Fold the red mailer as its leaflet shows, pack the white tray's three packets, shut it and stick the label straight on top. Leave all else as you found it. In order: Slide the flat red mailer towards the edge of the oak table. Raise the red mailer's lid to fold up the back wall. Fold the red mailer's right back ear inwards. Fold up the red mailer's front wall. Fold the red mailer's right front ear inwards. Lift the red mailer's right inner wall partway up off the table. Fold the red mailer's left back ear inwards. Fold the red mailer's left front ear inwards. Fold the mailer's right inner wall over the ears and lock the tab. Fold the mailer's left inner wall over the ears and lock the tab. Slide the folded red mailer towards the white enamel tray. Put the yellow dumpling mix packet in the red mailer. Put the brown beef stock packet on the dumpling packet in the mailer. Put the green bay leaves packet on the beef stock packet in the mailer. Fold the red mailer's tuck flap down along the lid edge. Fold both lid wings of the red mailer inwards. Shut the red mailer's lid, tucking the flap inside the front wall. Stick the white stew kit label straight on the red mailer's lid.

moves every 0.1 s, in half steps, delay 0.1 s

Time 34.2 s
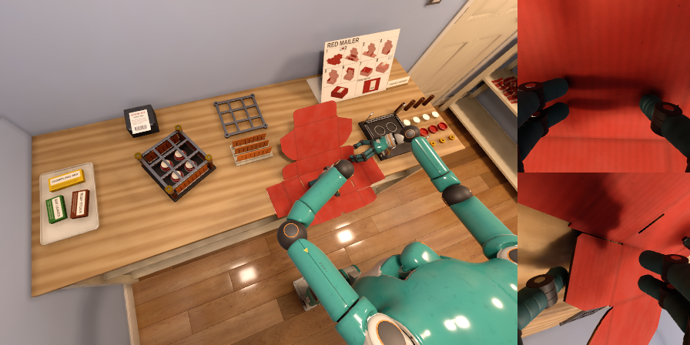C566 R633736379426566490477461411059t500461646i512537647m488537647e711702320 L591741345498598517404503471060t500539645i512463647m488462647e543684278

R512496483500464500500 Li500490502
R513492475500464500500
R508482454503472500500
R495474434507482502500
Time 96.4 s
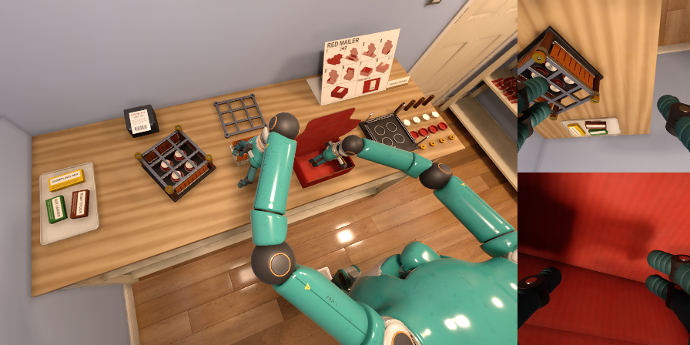C566 R591733372483594528429508430071t500456646i512544647m488544647e670676328 L502670328456590496510500401092t500555646i512446647m488446647e520633257

R502490493512422483500t500494500i500499500m500499500
R504492495514422482500t500501500i500499500m500499500e513480507
R502490496512422483500
R502490496512422483500
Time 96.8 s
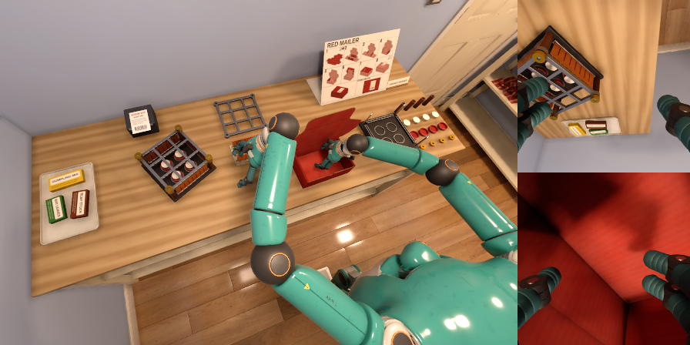C566 R592730371478594525490524403067t500457646i512541647m488541647e674671330 L502670328456590496510500400092t500555646i512446647m488446647e520633257

R502496496509446488500
R502498499504478495500
hold
R500502500500500500500
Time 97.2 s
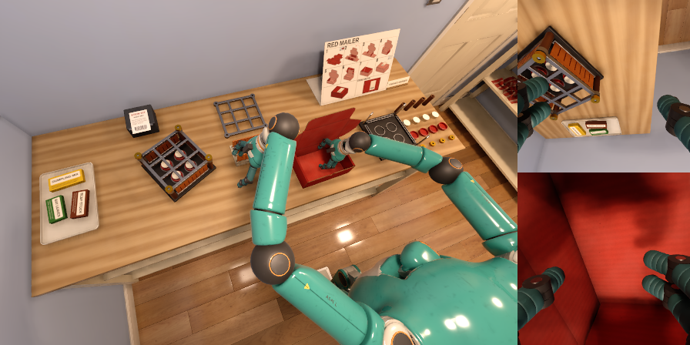C566 R592729370477595523516527405066t500458646i512541647m488541647e675670331 L502670328456590496510500400092t500555646i512446647m488446647e520633257

Rt500502500i500498500m500498500 Lt500496500i500501500m500502500
R511466494498514504500t500505500i500495500m500495500 L529522515498520497500t500487500i500509500m500510500
R526418485494532509500 L570552535494546492500t500486500i500511500m500512500
R552400473494544512500t500505500i500495500m500495500 L594566544493562488500t500491500i500511500m500512500
R577414466491548512500t500505500i500495500m500495500 L599570548493566488500i500511500m500512500
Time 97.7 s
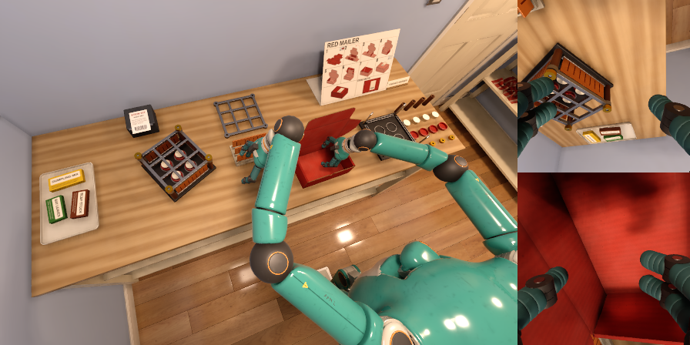C566 R594720369477594525504526404059t500462646i512537647m488537647e679667332 L509675332458591501493498400074t500545646i512453647m488454647e520635258

R598434460488548511500t500505500i500495500m500495500 L596572547493566488500t500498500i500512500m500512500
R611452458487548510500t500505499e607480501 L596570547492566486500t500496500i500512500m500512500e516530531
R620462456487548510500t500501500i500499500m500499500 L596570547492566486500t500490500i500511500m500505500e521530534
R620460456486548511500t500501500i500499500m500499500 L595570548493564488500t500488500i500506500m500505500e526534538
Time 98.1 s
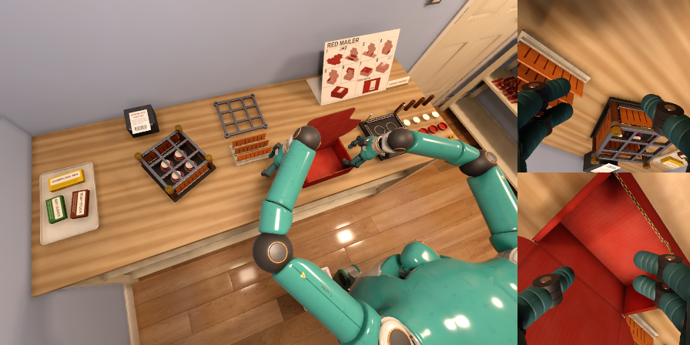C566 R618703359479594528462518409047t500468645i512532647m488532647e707660333 L534693343473595514440495420053t500539646i512468647m488469647e523644266

R619464455484548509500 L594572547493562488500t500498499i500503499
R619462455486548508500 L592570548494562489500t500489497i500511497m500513497
R619462455487548510500 L582570545496548491500t500498500i500501500m500501500
R617462456487548510500 L569570541498528494500t500489498i500506499m500505499
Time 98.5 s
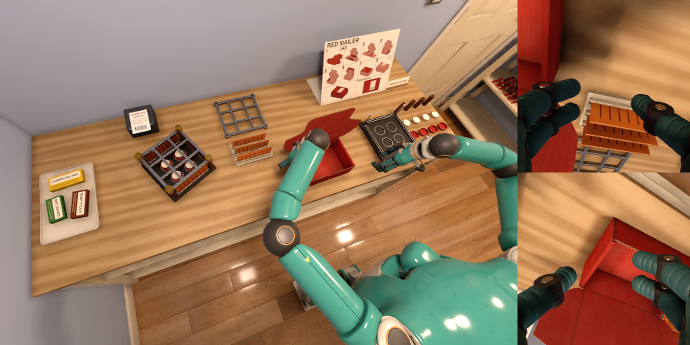C566 R644694349481594527431507428047t500468645i512532647m488532647e731655326 L555709354490598518410498456034t500528644i512477645m488477645e532653276

R584474468489534506500 L550574532499512498500t500501501i500496501m500496501
R535490486494514502500 L531578527500504500500
L509580521
L491578514
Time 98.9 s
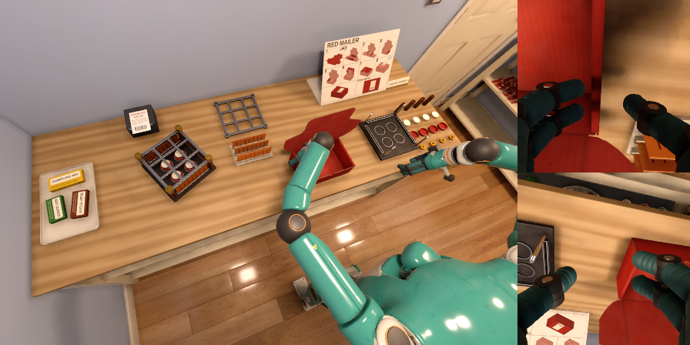C566 R659689344482595526418500443047t500468645i512532647m488532647e741652320 L565723360493598517406499465034t500526645i512475646m488475646e539661281

L476556501e496522495
L462526489
L443504481
L428504475
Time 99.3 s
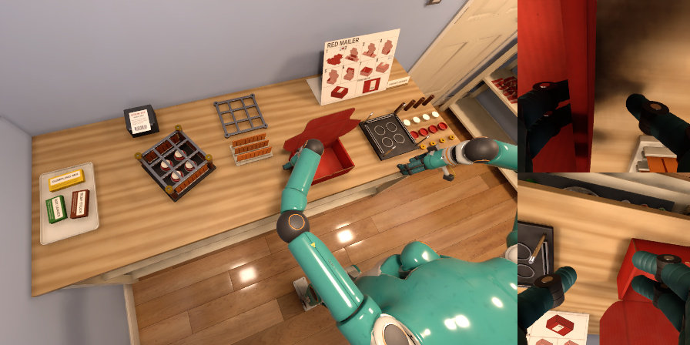C566 R658689344483595526418500443047t500468645i512532647m488532647e740652321 L560735361493598518406500465037t500528645i512473646m488473646e539666280

L417502470
L410502468
L407498468
L407500468500502500500
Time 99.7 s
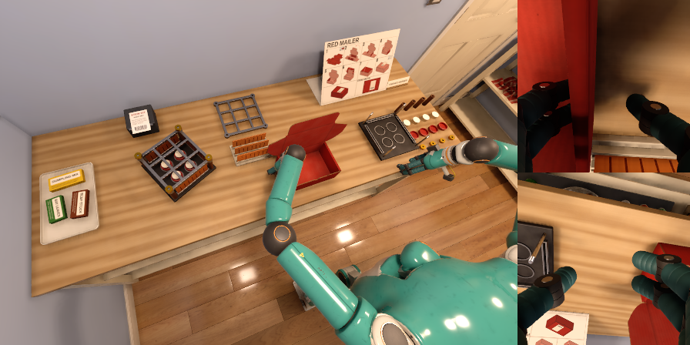C566 R658689344483595526418500443047t500468645i512532647m488532647e740652321 L543735355493598518407500465037t500528645i512473646m488473646e528666272

L406500469e465490461
L405500467
L406498469
L407502468
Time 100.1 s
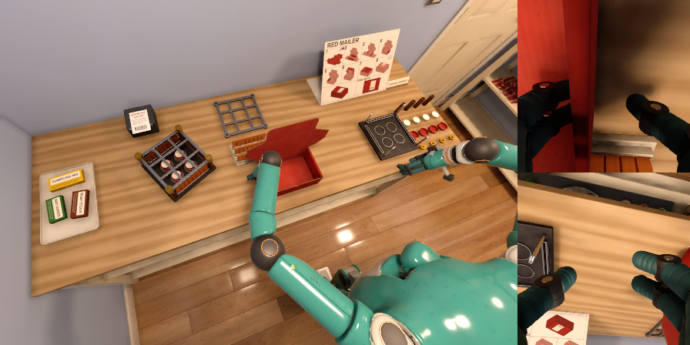C566 R658689344483595526418500443047t500468645i512532647m488532647e740652321 L522735348494598518406500465037t500528645i512473646m488473646e520665263

L407500468
L406500469498502501500
L409500469
L420500471
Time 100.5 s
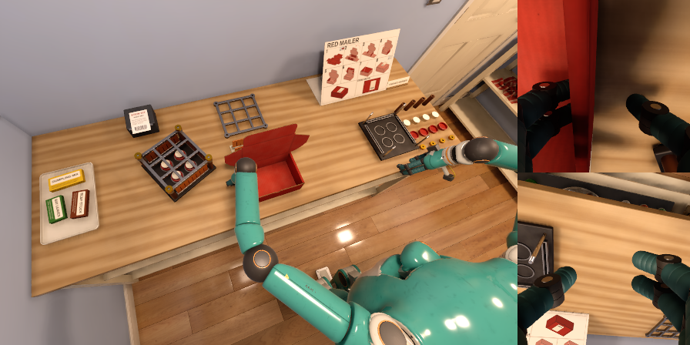C566 R658689344483595526418500443047t500468645i512532647m488532647e740652321 L501735341494598518406500466037t500528645i512473646m488473646e516666257

L431500475
L444498480
L473478485e493482490
L506446491t500502500i500498500m500498500
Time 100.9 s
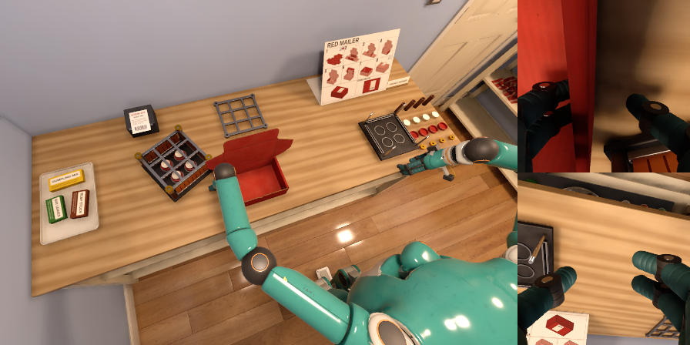C566 R658689344483595526418500443047t500468645i512532647m488532647e740652321 L484735335494598517406500466037t500528645i512473646m488473646e515665255

L516422478500492500500t500511500i500489500m500489500
L508416454502478499500t500517500i500483500m500483500
L495434428502462499500m500485500
L487460407503446498500i500491500
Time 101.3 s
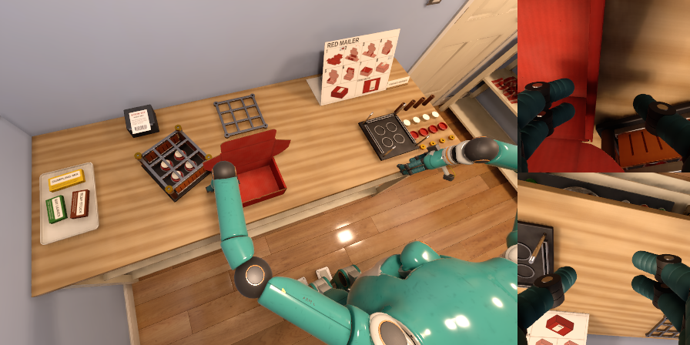C566 R658689344483595526418500443047t500468645i512532647m488532647e740652321 L486718328491598518410500456061t500540645i512461647m488461647e508655242

L481476396502438496500
L483478395502436496500
L484478397502436496500e494456409
L483478395503436498500
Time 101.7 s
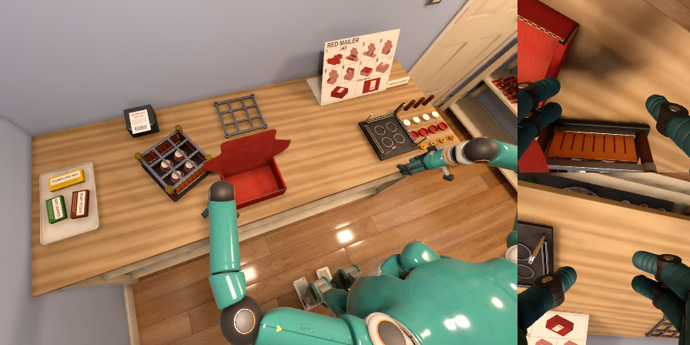C566 R658689344483595525418500443047t500468645i512532647m488532647e740652321 L482712305486598514440503420072t500545645i512456647m488456646e504647221

L481478396503436498500
R500502500 L483480395500436497500
L481478396502436496500
L481478396502436496500
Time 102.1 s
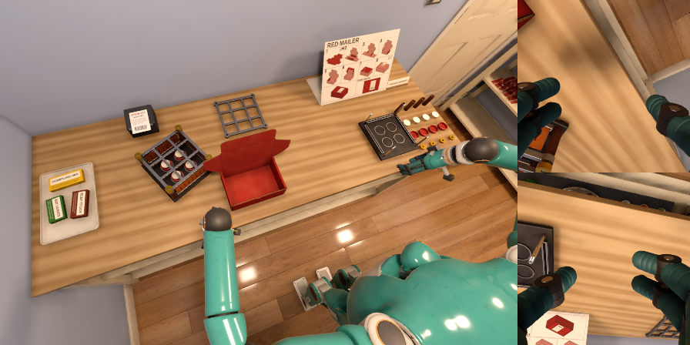C566 R658689344483595525418500443047t500468645i512532647m488532647e740652321 L477707282481598508485505401072t500545645i512456647m488456646e506638202

L481478396502436496500
L481478396502436499500
L481478396502436499500
L481478393502436496500
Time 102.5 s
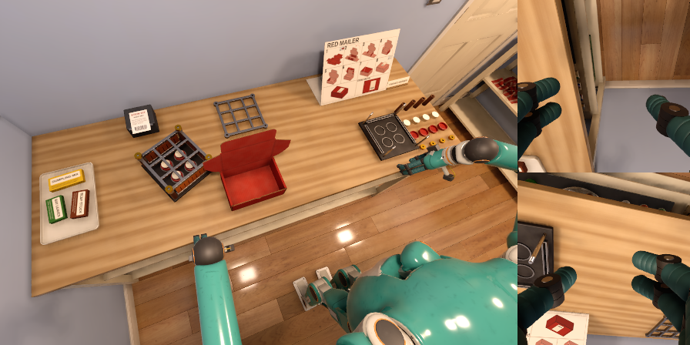C566 R658689344483595526418500443047t500468645i512532647m488532647e740652321 L473703261481598501528507404072t500545645i512456647m488456646e510632191

L480478395502436496500
L480478395503438498500
L481478396502438499500e536480455
L480478397502438499500
